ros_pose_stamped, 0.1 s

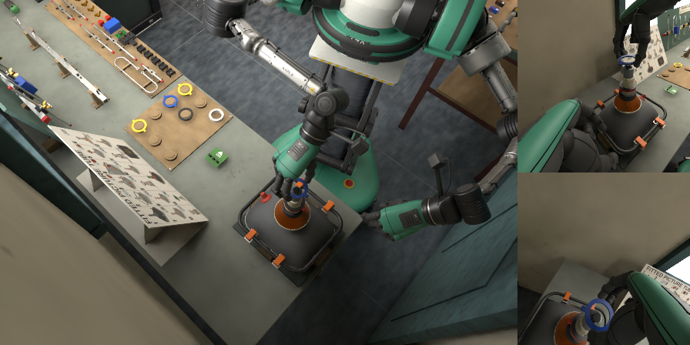R 557 11 321, 6 12 -99, 89 -46 0, 47, tips 15 15 125, 24 77 126, 6 77 125, -10 40 64, -21 39 58. L 512 197 266, -30 -37 -88, -78 62 1, 21, tips 15 -21 125, 15 -72 125, 6 -43 74, -10 -40 66, -21 -39 60. Base. Camera 932 95 1152, -40 -19 -90, -42 91 0
right_pose: {position: {x: 0.5572, y: 0.0115, z: 0.3208}, orientation: {x: -0.852, y: -0.519, z: -0.057, w: 0.034}}
right_gripper: {position: 0.0474}
right_thumb: {thumb_x: 0.0154, thumb_y: 0.0147, thumb_z: 0.1247}
right_index: {index_x: 0.0241, index_y: 0.0769, index_z: 0.1257}
right_middle: {middle_x: 0.0060, middle_y: 0.0773, middle_z: 0.1253}
right_ring: {ring_x: -0.0100, ring_y: 0.0404, ring_z: 0.0640}
right_little: {little_x: -0.0212, little_y: 0.0394, little_z: 0.0577}
left_pose: {position: {x: 0.5120, y: 0.1974, z: 0.2655}, orientation: {x: 0.423, y: -0.872, z: 0.104, w: 0.224}}
left_gripper: {position: 0.0214}
left_thumb: {thumb_x: 0.0150, thumb_y: -0.0211, thumb_z: 0.1247}
left_index: {index_x: 0.0151, index_y: -0.0719, index_z: 0.1251}
left_middle: {middle_x: 0.0059, middle_y: -0.0432, middle_z: 0.0744}
left_ring: {ring_x: -0.0097, ring_y: -0.0404, ring_z: 0.0661}
left_little: {little_x: -0.0214, little_y: -0.0388, little_z: 0.0596}
base: {forward: 0.0000, left: 0.0000, turn_left: 0.000}

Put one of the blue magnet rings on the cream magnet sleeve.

right_pose: {position: {x: 0.5571, y: 0.0118, z: 0.3176}, orientation: {x: -0.852, y: -0.520, z: -0.058, w: 0.034}}
right_gripper: {position: 0.0443}
right_thumb: {thumb_x: 0.0155, thumb_y: 0.0169, thumb_z: 0.1246}
right_index: {index_x: 0.0239, index_y: 0.0769, index_z: 0.1256}
right_middle: {middle_x: 0.0060, middle_y: 0.0762, middle_z: 0.1250}
right_ring: {ring_x: -0.0104, ring_y: 0.0408, ring_z: 0.0645}
right_little: {little_x: -0.0208, little_y: 0.0394, little_z: 0.0576}
left_pose: {position: {x: 0.5121, y: 0.1975, z: 0.2654}, orientation: {x: 0.423, y: -0.872, z: 0.104, w: 0.224}}
left_thumb: {thumb_x: 0.0151, thumb_y: -0.0208, thumb_z: 0.1245}
left_index: {index_x: 0.0149, index_y: -0.0719, index_z: 0.1250}
left_middle: {middle_x: 0.0057, middle_y: -0.0433, middle_z: 0.0738}
left_ring: {ring_x: -0.0097, ring_y: -0.0405, ring_z: 0.0662}
left_little: {little_x: -0.0210, little_y: -0.0393, little_z: 0.0593}
base: {forward: 0.0001, left: 0.0002, turn_left: 0.000}
